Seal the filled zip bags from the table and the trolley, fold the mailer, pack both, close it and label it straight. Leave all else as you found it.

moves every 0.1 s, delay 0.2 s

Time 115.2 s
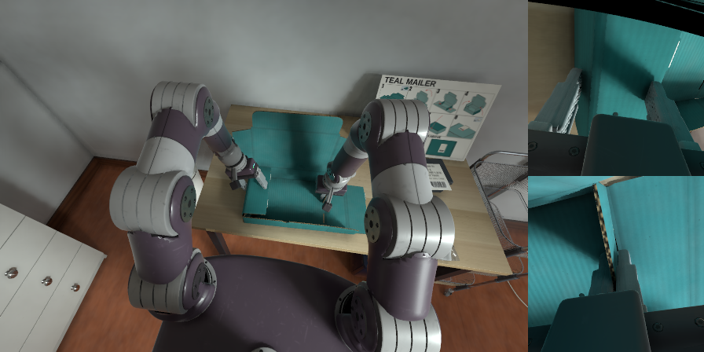C557 R556694357502599517599500485030e554571323 L492682361539592494591460487070e466569331

R500473496500498500500
R501470493499498500500
R502469492499498500500
R501470492499497500500
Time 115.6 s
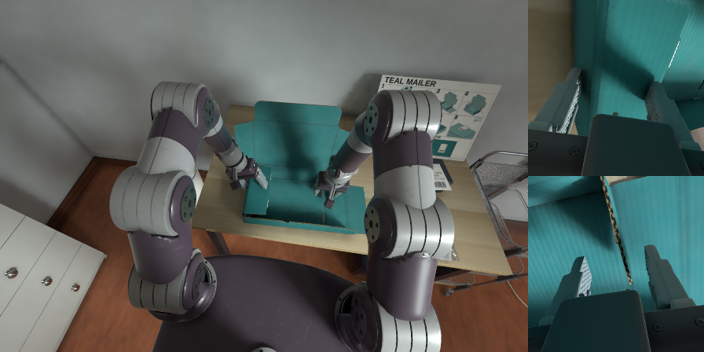C557 R556684356502599517599500488060e554561318 L492682361539592494591460487070e466569331

R496481490499491499500
R492493488499485498500
R490498488499483497500
R490499488499483497500
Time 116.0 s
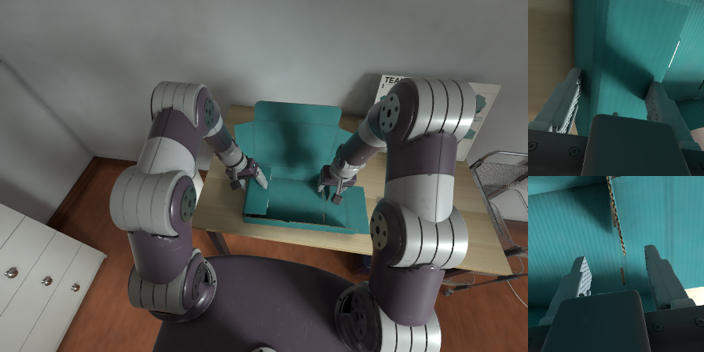C556 R555675352501599516600499498060e553554312 L492682361539592494591460487070e466569331

R490499487499482497500
R491499488499482497500
R490499488499483497500
R490499488499483498500
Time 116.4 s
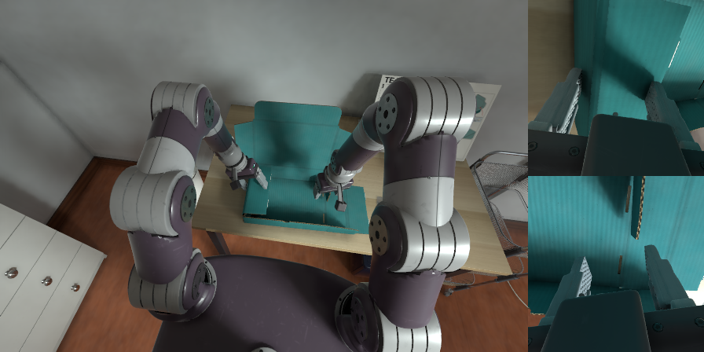C556 R551674347502599515597495524060e551552310 L492682361539592494591460487070e466569331

R490499487499483498500
R490499487500482498500
R490499487500482497500
R490499488499483497500
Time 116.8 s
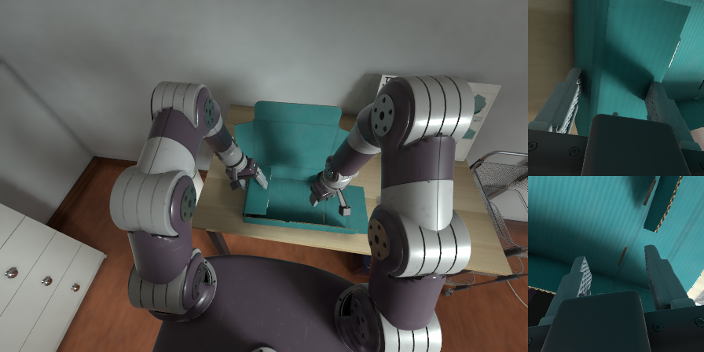C556 R547674342501599515587492549060e548551308 L492682361539592494591460487070e466569331

R490499488499483497500
R490499487499483498500
R490499487500483498500
R490500487500482497500
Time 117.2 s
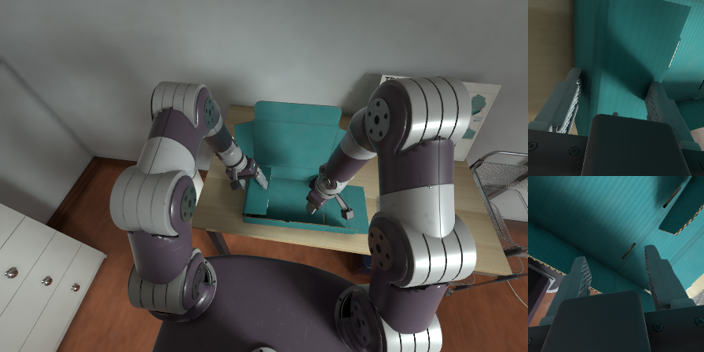C556 R543673337502599514570489570060e545550306 L492682361539592494591460487070e466569331

R490502488499483498500
R490503489497484499500
R490504489497484499500
R490504489497484498500
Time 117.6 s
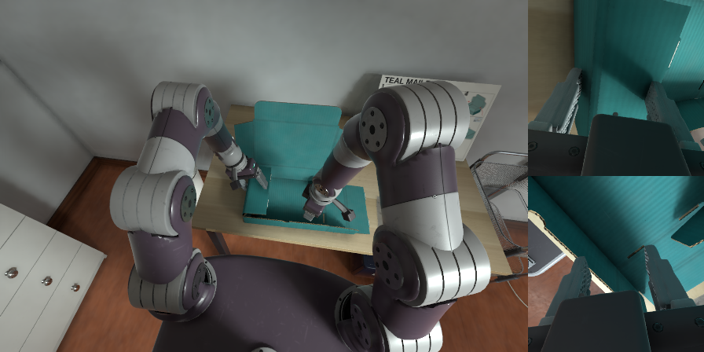C556 R538673333501599514550488586060e542549304 L492682361539592494591460487070e466569331

R490503488498484498500
R490504488498484499500
R490504489498485499500
R491506490497486499500
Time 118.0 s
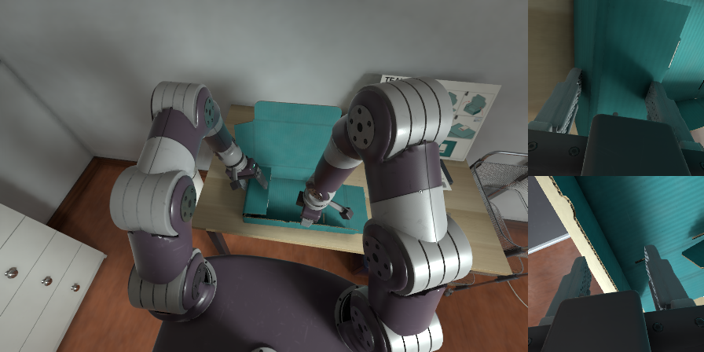C556 R534675328501600510527490596060e538550304 L492682361539592494591460487070e466569331

R494520493497491500500
R497535497498497500500
R500541498498500500500
R501538497498500501500
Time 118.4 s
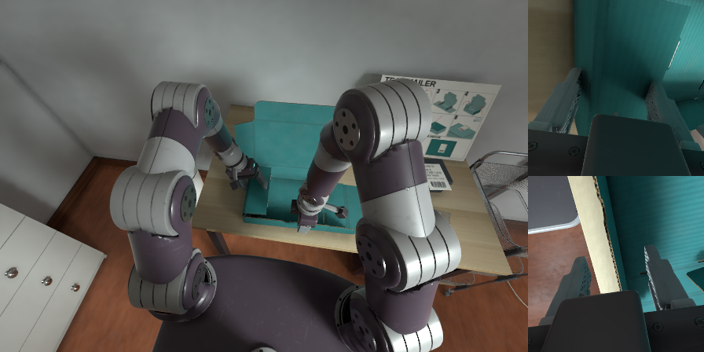C556 R531682325501600506510494599060e535558308 L492682361539592494591460487070e466569331

R501523498
R500507499
hold
hold
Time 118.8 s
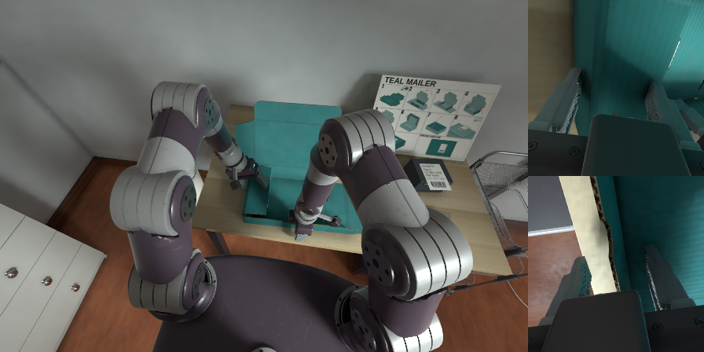C557 R531695324500600503510497599060e535568311 L492682361539592494591460487070e466569331

hold
hold
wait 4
Re500500500
hold
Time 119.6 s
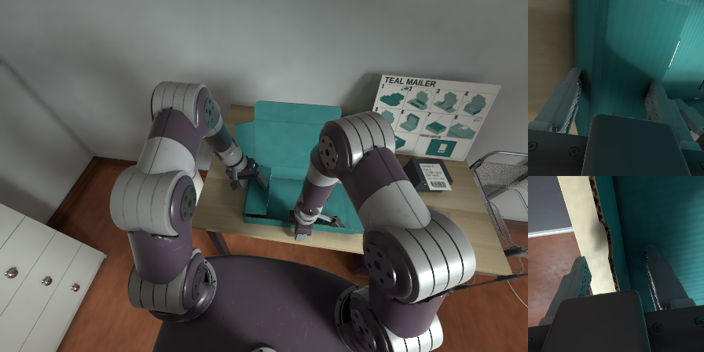C556 R531695324500600504510496599060e535568310 L492682361539592494591460487070e466569331

R501501502498500500460 L499501498
R503507506494500500460 L498501495501498501500
R503511507492500500464 L498501492500497501500
R501508503495500501500e509514488 L498501491500497501500
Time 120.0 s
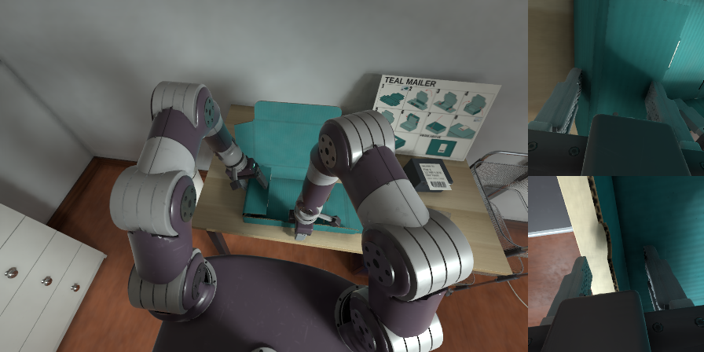C556 R531695326500600501510499599028e534568318 L492682361539592494591460487070e466569331

R500504501e511511473 L499500491500497501500
Re511509469 L500500493
R500501500498500501500e511508469
Re511508469
